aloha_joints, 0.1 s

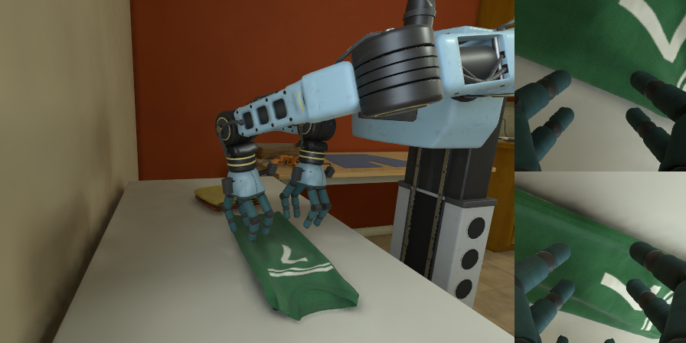R joints 68 26 -97 125 58 -87 -11, 301 -19 71, 11 4 -99, -38 93 -1, 47, tips 19 -32 131, 19 32 131, -19 32 131, -19 -32 131. L joints 83 15 -102 82 93 -78 -1, 445 17 71, -14 -1 -99, -37 93 5, 47, tips 19 32 131, 19 -31 131, -19 -32 131, -19 32 131. Torso joints 704. Base. Camera 611 589 325, -29 -93 -21, -96 29 4
[1.444, 0.260, -1.788, 1.426, 1.620, -1.355, -0.026, 0.42, 0.019, 0.032, 0.131, 0.019, -0.031, 0.131, -0.019, -0.032, 0.131, -0.019, 0.032, 0.131, 1.188, 0.449, -1.695, 2.188, 1.006, -1.527, -0.188, 0.42, 0.019, -0.032, 0.131, 0.019, 0.032, 0.131, -0.019, 0.032, 0.131, -0.019, -0.032, 0.131, 0.704, 0.000, 0.000, 0.000]

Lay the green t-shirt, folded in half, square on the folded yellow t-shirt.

[1.431, 0.223, -1.805, 1.400, 1.624, -1.344, -0.194, 0.43, 0.019, 0.032, 0.131, 0.019, -0.032, 0.131, -0.019, -0.032, 0.131, -0.019, 0.032, 0.131, 1.143, 0.386, -1.698, 2.147, 0.942, -1.560, 0.011, 0.43, 0.019, -0.032, 0.131, 0.019, 0.032, 0.131, -0.019, 0.032, 0.131, -0.019, -0.032, 0.131, 0.706, 0.000, 0.000, 0.000]
